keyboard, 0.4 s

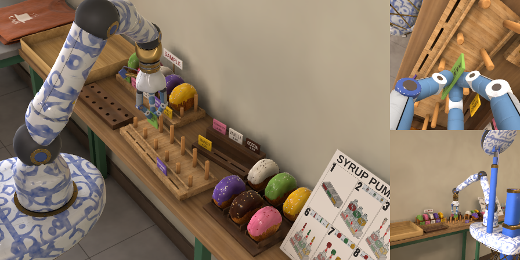R -93 1038 1426, 4 100 -5, 81 0 59, 2, tips 0 -11 147, 7 5 146, -6 5 147. Base. Camera 1170, 2 61 79, 100 -3 0

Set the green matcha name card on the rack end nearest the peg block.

> a59 f40 w24 k1 e2 l1 x2
